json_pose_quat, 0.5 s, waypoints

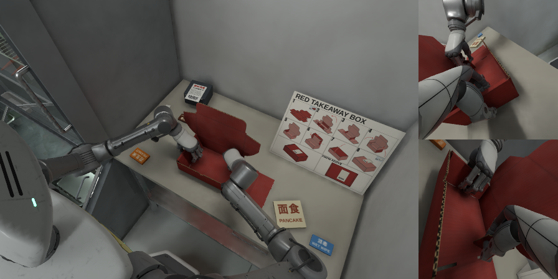R 640 -72 834, 30 0 -95, 54 82 17, 0, tips 17 34 122, 21 47 120, 7 49 67, -11 47 60. L 580 115 825, 0 0 -100, -9 100 0, 35, tips 14 -25 134, 25 -75 135, 7 -77 135, -11 -74 131. Base. Camera 119 -300 1827, 48 32 -82, 53 -85 -2
{"right": {"position": [0.640, -0.072, 0.834], "rotation": [0.146, 0.293, 0.944, 0.044], "gripper": 0.000, "thumb": [0.017, 0.034, 0.122], "index": [0.021, 0.047, 0.120], "middle": [0.007, 0.049, 0.067], "ring": [-0.011, 0.047, 0.060]}, "left": {"position": [0.580, 0.115, 0.825], "rotation": [0.002, 0.043, -0.999, 0.001], "gripper": 0.035, "thumb": [0.014, -0.025, 0.134], "index": [0.025, -0.075, 0.135], "middle": [0.007, -0.077, 0.135], "ring": [-0.011, -0.074, 0.131]}, "base": [0.000, 0.000, 0.000]}

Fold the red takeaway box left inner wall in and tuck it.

{"right": {"rotation": [0.147, 0.293, 0.944, 0.045], "thumb": [0.019, 0.057, 0.112], "index": [0.025, 0.029, 0.106], "middle": [0.007, 0.049, 0.068], "ring": [-0.011, 0.046, 0.060]}, "left": {"position": [0.581, 0.123, 0.826], "rotation": [0.002, 0.047, -0.999, 0.001], "gripper": 0.008, "thumb": [0.015, -0.042, 0.131], "index": [0.024, -0.064, 0.133], "middle": [0.007, -0.071, 0.134], "ring": [-0.011, -0.069, 0.131]}}
